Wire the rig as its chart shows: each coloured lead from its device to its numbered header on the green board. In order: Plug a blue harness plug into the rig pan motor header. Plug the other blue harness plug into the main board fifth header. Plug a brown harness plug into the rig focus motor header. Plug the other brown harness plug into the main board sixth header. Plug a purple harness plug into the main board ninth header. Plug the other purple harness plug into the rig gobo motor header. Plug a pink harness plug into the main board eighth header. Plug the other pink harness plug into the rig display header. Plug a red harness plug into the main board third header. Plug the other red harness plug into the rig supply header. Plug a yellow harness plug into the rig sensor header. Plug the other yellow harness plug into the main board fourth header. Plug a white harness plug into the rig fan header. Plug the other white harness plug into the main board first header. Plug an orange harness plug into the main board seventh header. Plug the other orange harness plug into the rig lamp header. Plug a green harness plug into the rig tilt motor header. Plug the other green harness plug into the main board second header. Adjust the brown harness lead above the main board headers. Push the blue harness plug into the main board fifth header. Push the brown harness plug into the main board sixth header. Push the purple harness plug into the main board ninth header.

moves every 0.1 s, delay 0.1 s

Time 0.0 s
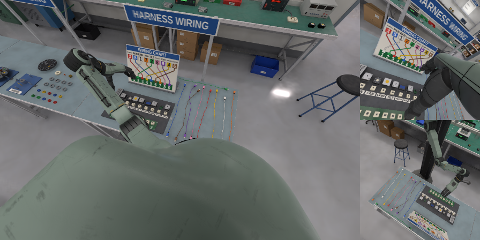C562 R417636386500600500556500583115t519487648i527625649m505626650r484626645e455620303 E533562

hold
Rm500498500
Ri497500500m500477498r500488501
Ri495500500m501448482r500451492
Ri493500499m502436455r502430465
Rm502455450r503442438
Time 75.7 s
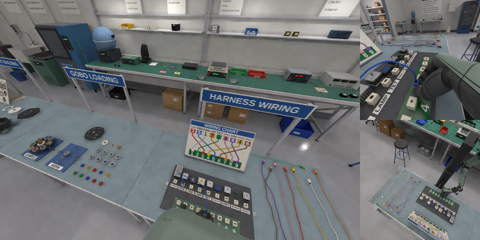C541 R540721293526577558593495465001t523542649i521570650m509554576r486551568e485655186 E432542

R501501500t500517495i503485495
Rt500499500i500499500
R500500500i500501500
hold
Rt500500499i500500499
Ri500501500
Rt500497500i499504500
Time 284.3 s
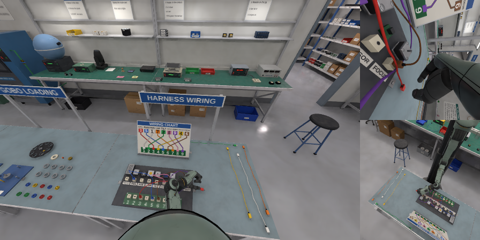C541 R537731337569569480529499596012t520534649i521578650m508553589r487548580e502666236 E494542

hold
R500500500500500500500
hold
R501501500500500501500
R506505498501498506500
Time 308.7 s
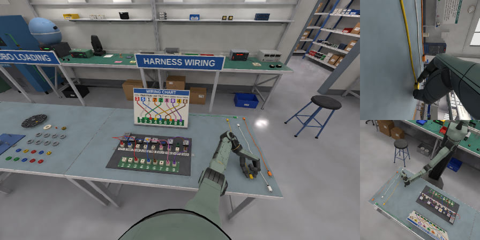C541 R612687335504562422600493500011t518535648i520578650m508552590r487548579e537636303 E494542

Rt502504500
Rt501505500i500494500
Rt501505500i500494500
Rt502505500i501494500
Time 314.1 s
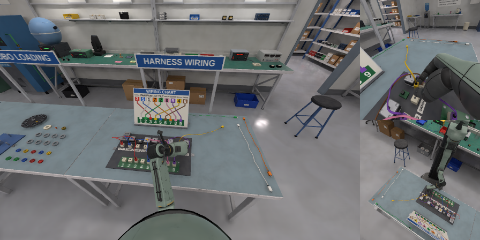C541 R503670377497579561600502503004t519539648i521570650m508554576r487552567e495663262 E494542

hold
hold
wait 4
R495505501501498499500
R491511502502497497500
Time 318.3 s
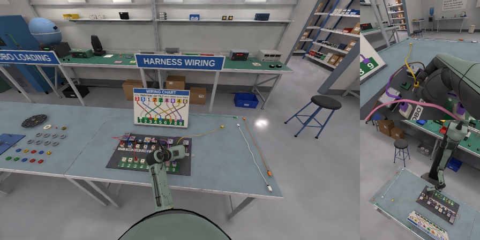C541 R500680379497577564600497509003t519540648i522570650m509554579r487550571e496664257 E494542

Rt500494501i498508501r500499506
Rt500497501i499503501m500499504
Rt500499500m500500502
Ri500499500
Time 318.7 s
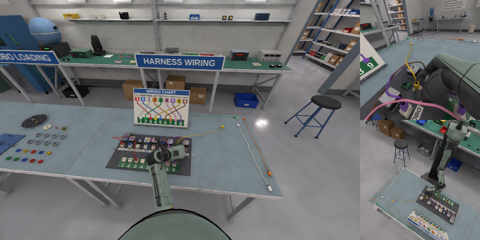C541 R500681379497577563600497509013t519534649i520579651m508552589r487549580e496664257 E494542

Rt500501500
R500498499
R500489493
R501476485
R501461480
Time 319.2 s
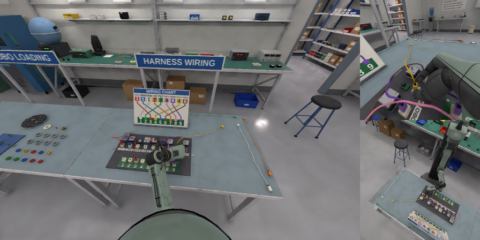C541 R500677376497577563600497509011t519535649i520578651m508553590r487549580e496665256 E494542

R504451481499499499500
R517456493496492494500
R530467508493484490500
R536479516491480487500
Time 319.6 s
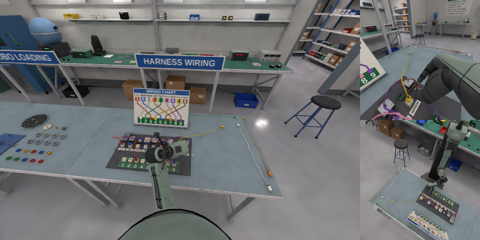C541 R505659371496580560598491518011t519535649i520578651m508553590r487549580e496665257 E494542

R538489518490480484500
R534494517491482485500
R525496513494485488500
R516497509497490491500
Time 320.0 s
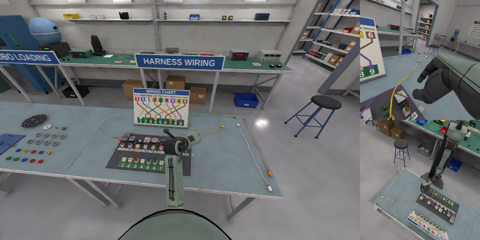C541 R520654378498589546585477547011t519535649i520578651m508553590r487549580e500663263 E494542

hold
R502500500500500499500
hold
hold
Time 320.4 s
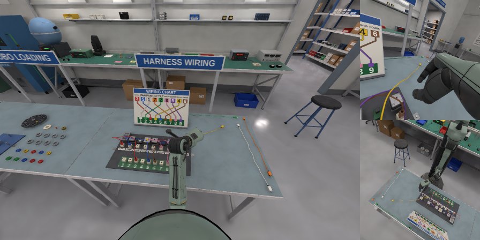C541 R523654379501590544581473553011t519535649i520578651m508553590r487549580e501663265 E494542

B503500500
B513500500
B528500500
B539500500
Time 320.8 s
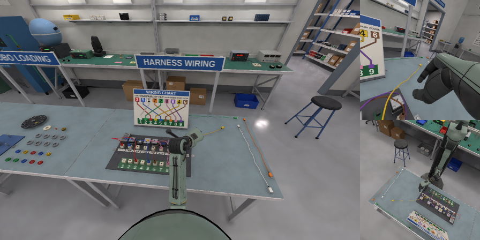C541 R523653380501589545581473552011t519535649i520578651m508553590r487549580e501663265 E494542

B544500500
B541500500
B532500501
R500498497 B519500501
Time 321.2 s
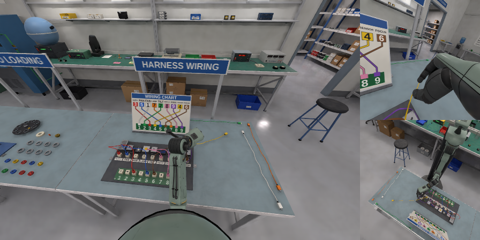C542 R523654378501590544581473553011t519535649i520578651m508553590r487549580e501663262 E494542

hold
hold
hold
hold
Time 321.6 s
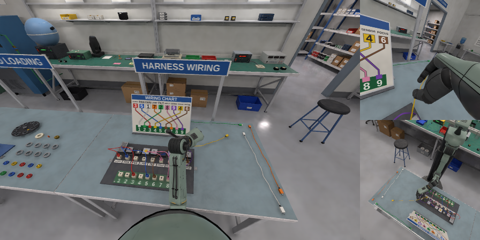C541 R523654379501590545581473552011t519535649i520578651m508553590r487549580e501663265 E494542

hold
hold
hold
hold
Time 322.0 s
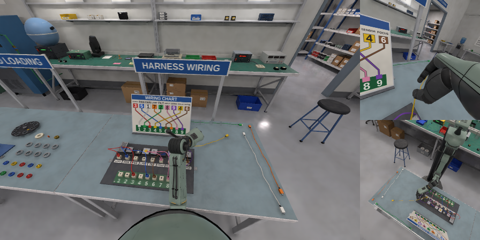C541 R523654379501590545581473553011t519535649i520578651m508553590r487549580e501663264 E494542

hold
hold
R508500505498495496500
R518500509495489490500
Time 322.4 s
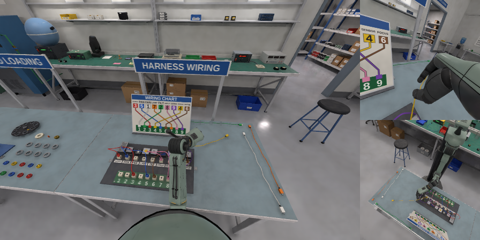C541 R523654379501590544580473554011t519535649i520578651m508553590r487549580e501663264 E494542

R528500514493484485500
R534499518492481481500
R536500519492479479500
R536500519492479478500
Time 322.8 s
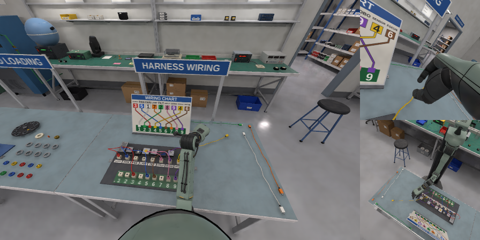C541 R537654385513593535555464575011t519535649i520578651m508553590r487549580e505662269 E494542

R536500518493480478500
R536500518495480478500
R536501517495480477500
R536501517496481477500
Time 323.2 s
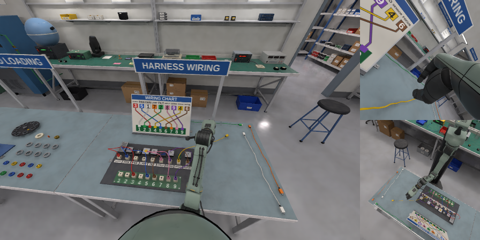C541 R554654393534588532516461591011t519535649i520578651m508553590r487549580e512659275 E494542

R536502517496482477500
R535505517497483477500
R535507517497484478500
R535514516496485479500
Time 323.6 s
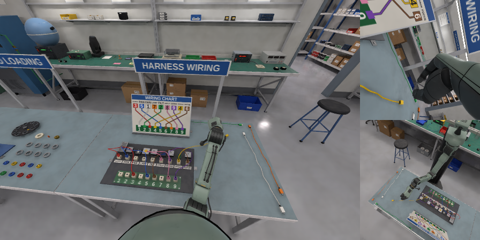C541 R570656401554575538479469592011t519535649i520578651m508553590r487549580e518656280 E494542

R535520516495486479500
R534527516495487481500
R532533515495489483500
R525535511496491487500
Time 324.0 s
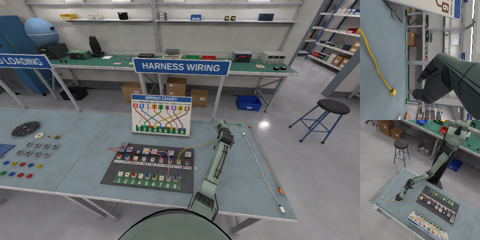C541 R587665408566561545453486587011t519535649i520578651m508553590r487549580e525653284 E494542

R512530505498495493500
R502521501
R498511499
hold
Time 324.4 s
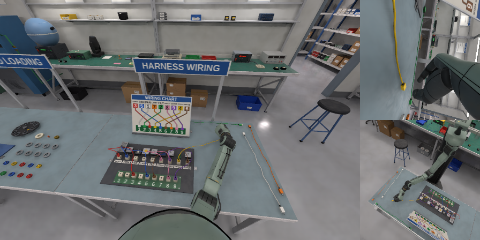C541 R592676411568556547447494585011t519535649i520578651m508553590r487549580e528651285 E494542

hold
R506507505501501499500
R512515509502502498500
R512520509502502498500
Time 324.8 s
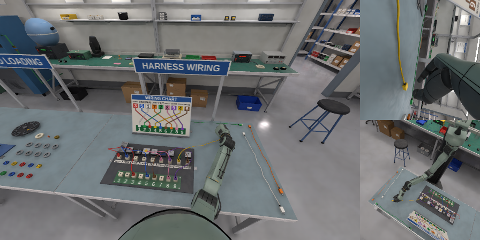C541 R594678412570554547448493585011t519535649i520578651m508553590r487549580e529651286 E494542

R508521506502502499500
R504517503501501499500
R501513500
R500507500
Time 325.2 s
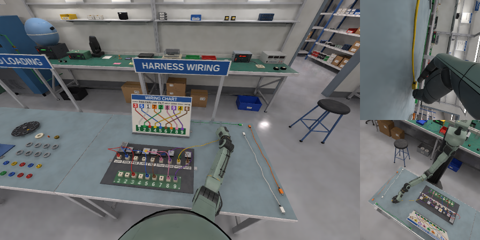C541 R597686414572552546450493586011t519535649i520578651m508553590r487549580e530649288 E494542

R500503500
Rt501500500
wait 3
R499501500
Rt502500500
hold
hold
Rt502504500i501495500
Rt501505500i501493500
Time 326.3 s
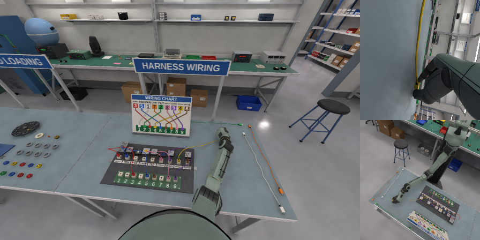C541 R597687414572552546450493586012t518535649i520578651m508553590r487549580e530649289 E494542

Rt501506500i501493500
Rt501506500i500493500
Rt502506500i501493500
Rt502504498i501495498
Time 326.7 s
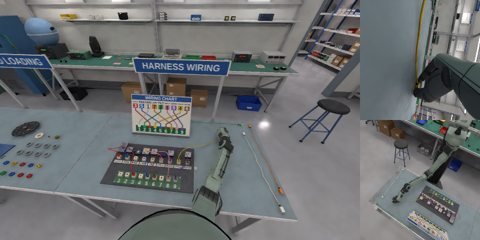C541 R597687414572552546450493586004t518538649i521571651m508553590r487549580e530649289 E494542

Rt502510497i502490496m500500497r500500497
Rt503516495i503485494m500499496r500500496
Rt502512497i502489496
Rt502513496i502488495m500500496r500500497
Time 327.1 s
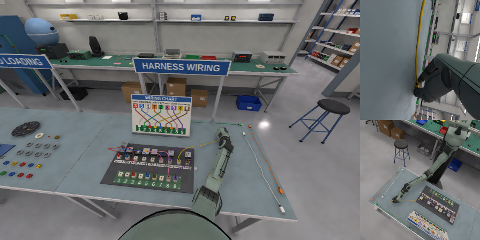C541 R597687414572552546450493586002t518540649i522569651m508552587r487549577e530649289 E494542

Rt502514496i502486495m500500496r500500497
Rt502515495i502484494m500500496r500500497
Rm500500496r500500497
Rt502512496i502486495m500500496r500501497
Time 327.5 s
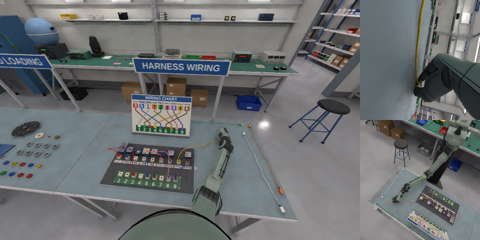C541 R597687414572552546450493586002t518541648i522570650m508552582r487549573e530649289 E494542

Rt502507498i501491497m500500496r500501497
Rt502506499i501492498m500501497r500501497
Rr500501498
Rr500502498
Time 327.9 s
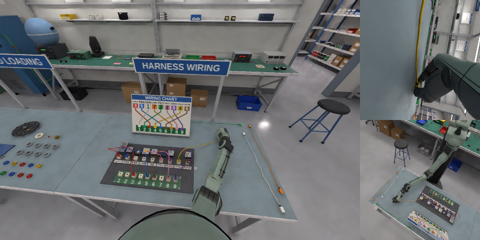C541 R597688414572552546450493586003t518540648i521570650m508553578r487550570e530649289 E494542

hold
hold
R499488500
R495475498501501501500
R483469493503502505500t501508498
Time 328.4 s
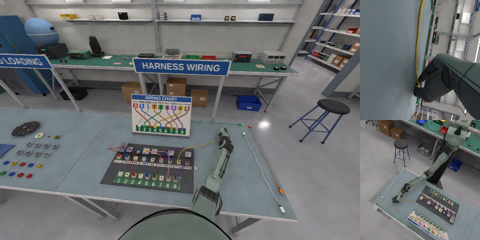C541 R596686414572552546450493586003t519539649i521570650m508553577r487552568e530649288 E494542

R470468489505502509500t501509497
R461468486506503511500t502510497i502490497m500501499
R456468483506504513500t502512497i502488496
R453470482505505515500t502513496i502487495
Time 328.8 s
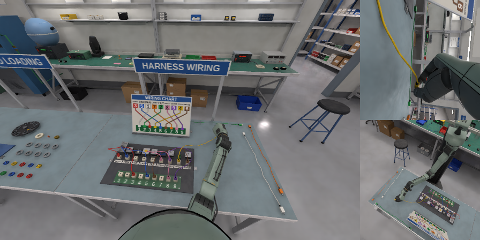C541 R584672410567557548454481587003t518540648i522570650m508554577r487552568e524654282 E494542

R451472482505505516500t502514496i502485495
R449475481505506517500t502516495
R447479480504507519500
R446483481503507520500
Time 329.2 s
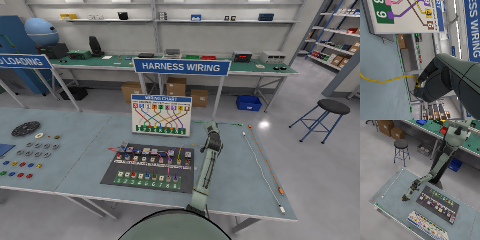C541 R563660401555568548467465588003t518540648i521569650m508554576r487552568e515659273 E494542

R446488481501508521500i503484494
R446493480500508522500
R446496480500509523500
R445499480500510523500
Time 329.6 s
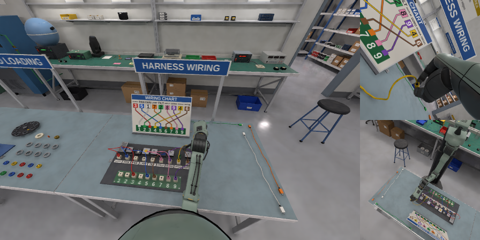C541 R538655393537581545491455589003t518540648i522569650m508554576r487552568e508662266 E494542

R445499480499510522500
R445500479499511522500
R445500479499511522500
R445501479499511522500
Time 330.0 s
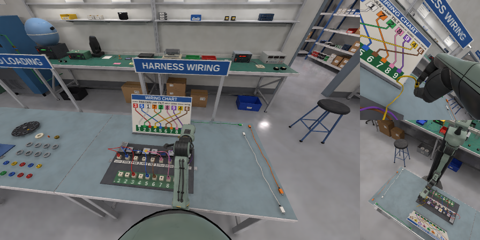C541 R513654383515590541521456588003t518540648i522569650m508554576r487552568e502664261 E494542

R444500480499512522500
R444501479499513521500
R444501479499513520500
R444501479499513520500
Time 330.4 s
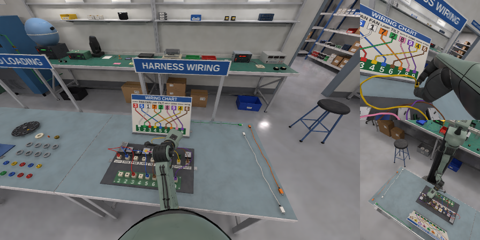C541 R488654374493591541549467581003t518540648i522569650m508554576r487552568e497665257 E494542

R444501479499513520500t504515496i502485495
R444501478500514519500
R443502478500515517500
R444502479500515516500
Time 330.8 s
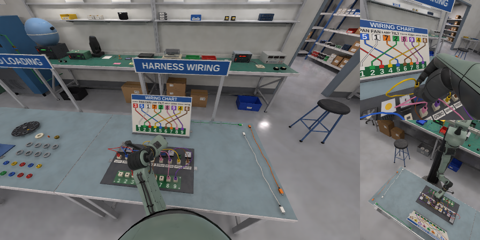C541 R464654365476586545572485567003t518540648i522569650m508554576r487552568e492664256 E494542

R447501480500514515500
R457501483500512511500
R469501488500508507500
R482501494500504504500
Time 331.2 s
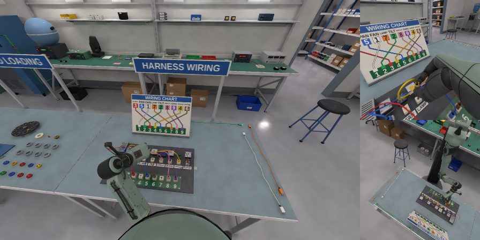C541 R442655357470579553587500549003t518540649i522569650m508554576r487552568e483663258 E494542

R493501498500501502500t503512497i502488496
R499500500t503507498i501492497m500500499
Ri500493497m501500500
Rt502507498i500493498
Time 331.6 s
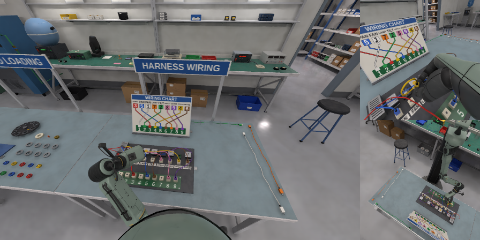C541 R437655355469578555589503546003t519540649i522569650m508554576r487552568e480662259 E494542

Rm500500501
Ri501493498
hold
B498500497
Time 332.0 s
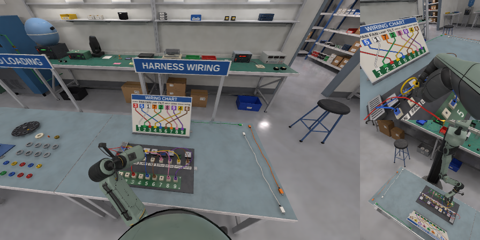C541 R437655355469578555589503546004t519539649i521570651m508554576r487552568e480662259 E494542

B493500490
B487500479
R501499499 B480501468
B473501459
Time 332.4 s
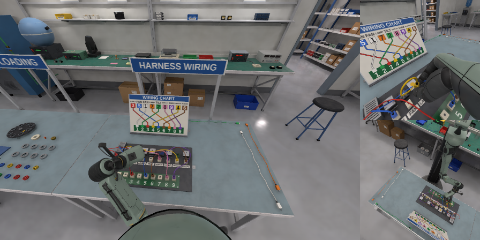C541 R437655355469578554589503546004t519539649i521570650m508554576r487552568e480662258 E494542

B468501453
R501499499 B464502446
R501500500500501500500t500507498r500499501 B461502440
R501500500 B459502439
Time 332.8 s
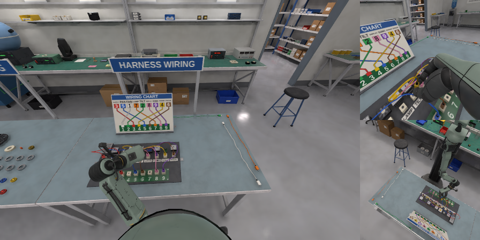C541 R437655355469578554589503546004t519539649i521570650m508554576r487552568e480662259 E494542

B459502439
B461502440
B463502444
B467502450
